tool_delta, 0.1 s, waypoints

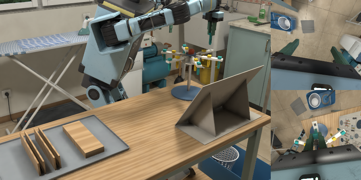R 425 428 1677, 0 100 0, 56 0 -83, 17. L 216 532 2192, 0 100 0, -56 0 83, 110. Base. Camera 770, 0 42 91, 100 0 0

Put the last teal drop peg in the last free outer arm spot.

R509498520500501500492 L501500500 B500500500
